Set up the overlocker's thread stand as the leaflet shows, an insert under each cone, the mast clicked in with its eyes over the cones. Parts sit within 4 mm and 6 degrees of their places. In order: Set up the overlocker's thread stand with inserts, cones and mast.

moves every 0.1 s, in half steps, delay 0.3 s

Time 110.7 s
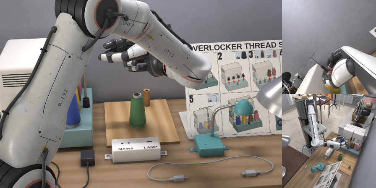C525 R474621574403515518518500598041t522535676i533597678m508598678r486557594l470555585e475559465

done
